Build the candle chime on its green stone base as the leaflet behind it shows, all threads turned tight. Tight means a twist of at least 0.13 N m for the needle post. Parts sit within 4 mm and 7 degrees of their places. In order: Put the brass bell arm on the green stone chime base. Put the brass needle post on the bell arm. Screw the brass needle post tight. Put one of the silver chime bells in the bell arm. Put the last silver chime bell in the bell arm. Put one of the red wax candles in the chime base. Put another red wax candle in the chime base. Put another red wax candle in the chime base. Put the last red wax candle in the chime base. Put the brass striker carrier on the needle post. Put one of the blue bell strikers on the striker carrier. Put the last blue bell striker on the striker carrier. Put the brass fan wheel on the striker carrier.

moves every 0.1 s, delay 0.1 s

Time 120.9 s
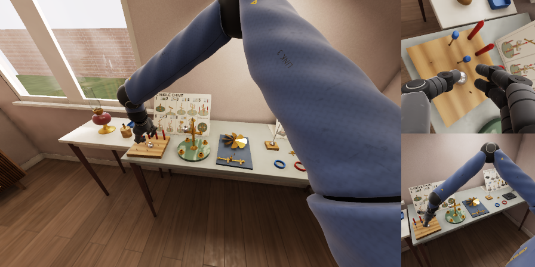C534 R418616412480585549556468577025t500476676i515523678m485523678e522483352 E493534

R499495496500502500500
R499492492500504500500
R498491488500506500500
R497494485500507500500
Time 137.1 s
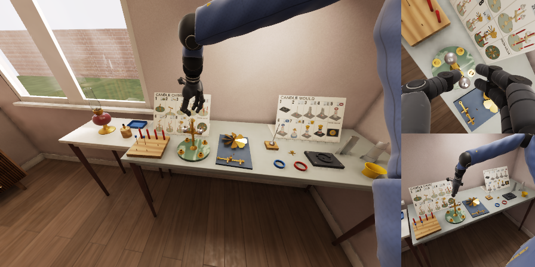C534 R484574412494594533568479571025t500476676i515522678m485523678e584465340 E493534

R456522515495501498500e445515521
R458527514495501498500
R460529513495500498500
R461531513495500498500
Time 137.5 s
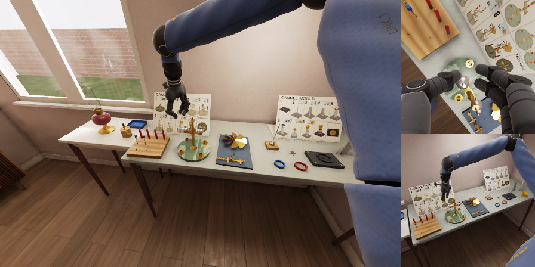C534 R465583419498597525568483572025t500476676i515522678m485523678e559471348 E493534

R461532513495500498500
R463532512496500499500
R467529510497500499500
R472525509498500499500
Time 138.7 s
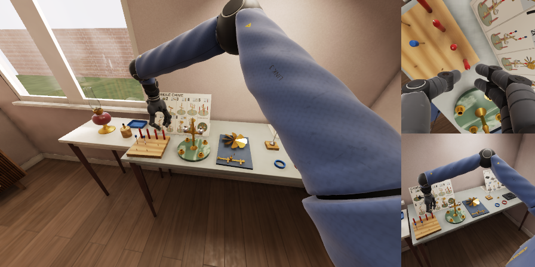C535 R438608429503599512567489573025t500476676i515522678m485523678e522492358 E493534

R501516500
R500515499
R500513498
R499511498
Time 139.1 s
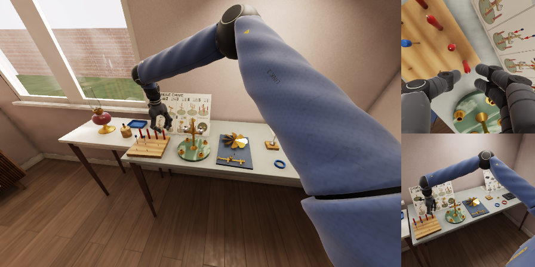C535 R438614430503599512567489573025t500476676i515522678m485523678e523496360 E493534

R499506499
hold
hold
hold
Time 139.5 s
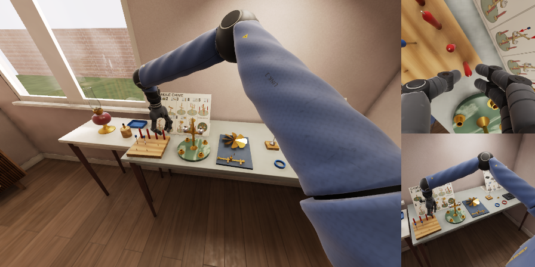C535 R438618430503599512567489573025t500476676i515522678m485523678e523498361 E493534

Rt500504500i500495500m500494499
hold
Rt500504500i500495500m500494500
Rt500504500i500495500m500495500
Rt500504500i500495500m500496500
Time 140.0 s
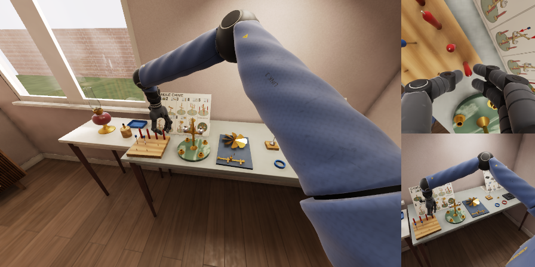C535 R438618430503599512567489573015t500480676i515518678m485517678e523498361 E493534

Rt500504500i500495500m500495500
Rt500504500i500495500m500495500
Rt500504500i500495500m500495500
Rt500499500i500499500m500495500
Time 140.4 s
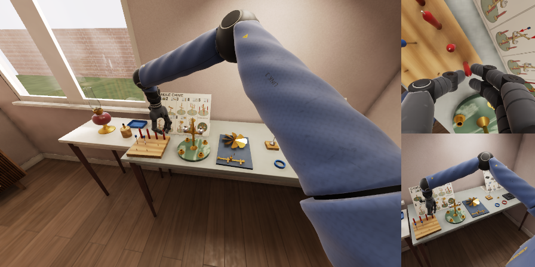C535 R438618430503599512567489573006t500484676i515513679m485512678e523498361 E493534

Rt500501500i500498499m500499500
Rt500505498i500494498m500497499
Rt500511496i500491497m500495497
Rt500513494i500489495m500493496
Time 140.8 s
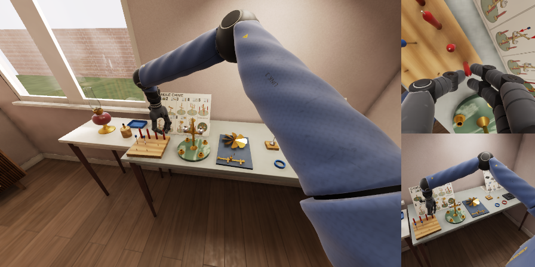C535 R438617430503599512567489573003t500485676i515512679m485508678e523498361 E493534

hold
Rt500511496i500487495m500496499
Rt500510496
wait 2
R499495499
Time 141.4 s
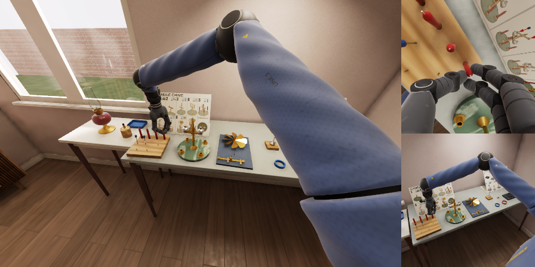C535 R438618430503599512567489573000t500488676i515513679m485502675e523498361 E493534

R499491499
R499487498
R500485498
R501482499
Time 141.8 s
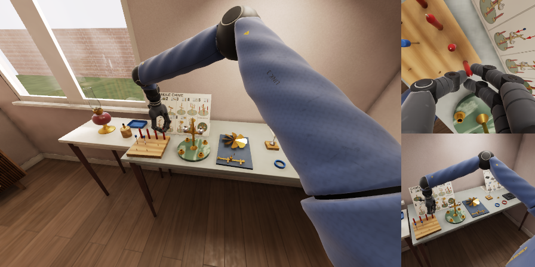C535 R438614429503599512567489573000t500488676i515513679m485502675e523496360 E493534

R505479499500501500500
R516480497500505500500
R528482496500508500500
R539487496500511500500
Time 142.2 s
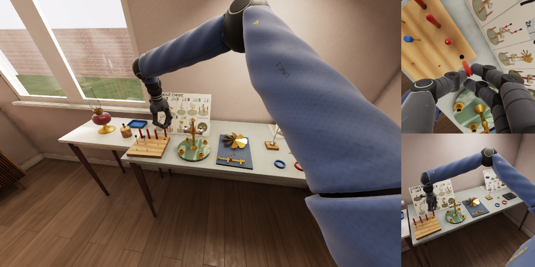C535 R443606429503599513571489570000t500488676i515513679m485502675e527491358 E493534

R545492494500513500500
R546497494499513500500
R543500494499513500500
R537503495500511499500
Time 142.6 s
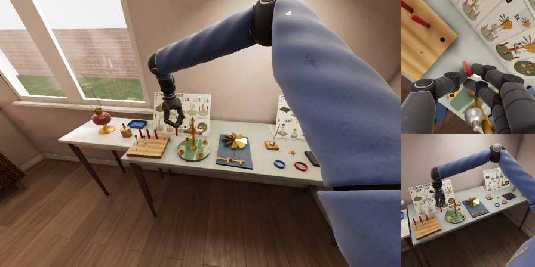C535 R462604427505599512582490556000t500488676i515513679m485502675e544487359 E493534

R530503496500508499500e521500501
R522504496500505499500
R515504496500503499500
R508503498
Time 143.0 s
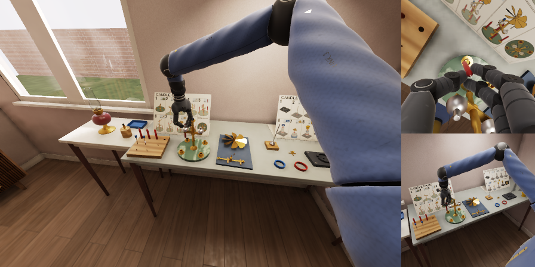C534 R475606425506599512588489546000t500488676i515513679m485502675e556487359 E493534

Rt500509496i500486494m500499499
hold
hold
R499499499
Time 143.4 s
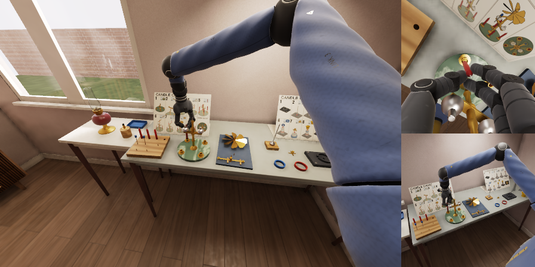C535 R476607425507599511588489546000t500488676i515513679m485502675e557487359 E493534

R499502499502500499500
R498504500503500499500
R498504500
R499504499
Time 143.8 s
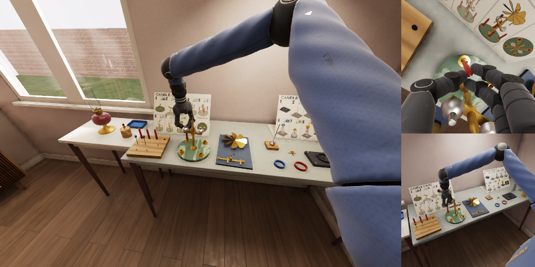C535 R476608425508599514588487545000t500488676i515513679m485502675e556487359 E493534

R500504499
R500504499
R499504499
R499504499
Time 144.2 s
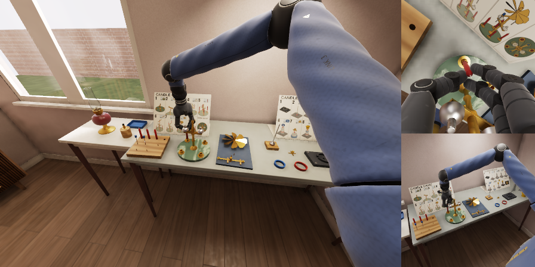C535 R476611425508599514588487545000t500488676i515513679m485502675e556489360 E493534

R499505499
R499504499
R499502499
hold
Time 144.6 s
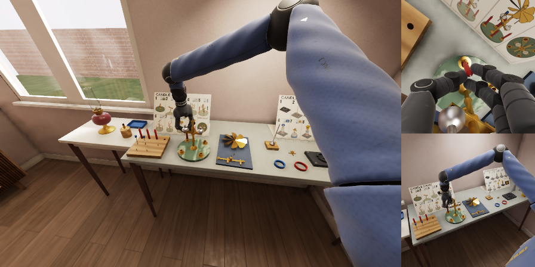C535 R476613425508599514588487545000t500488676i515513679m485502675e556490361 E493534

hold
Rt500506498i500490496
Rt500502499i500497499
Rt500499500i500501500m500501500
Rt500498500i500502500m500503500
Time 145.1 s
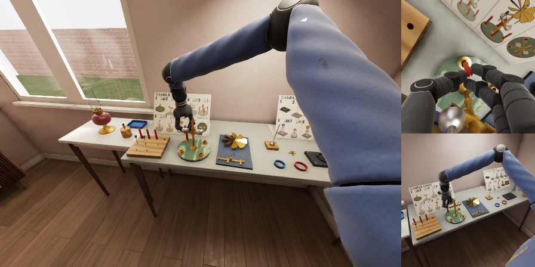C535 R476613425508599514588487545000t500487676i515514679m485502675e556490361 E493534

Rt500497500i500503500m500504501
Rt500495500i500504500m500507501
Rt500489500i500509499m500515502
Rt500492500i500507499m500515502
